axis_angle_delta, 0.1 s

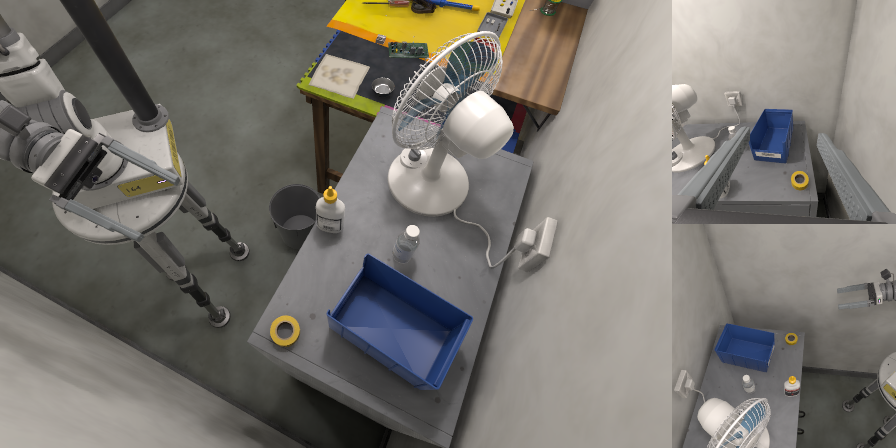R 385 211 369, 64 72 -27, 71 -69 -15, 80. Camera 702 365 810, -42 16 -89, 33 94 1

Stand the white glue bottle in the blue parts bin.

position: -1.8 3.9 -3.5; rotation: -0.81 0.42 0.40 7.4
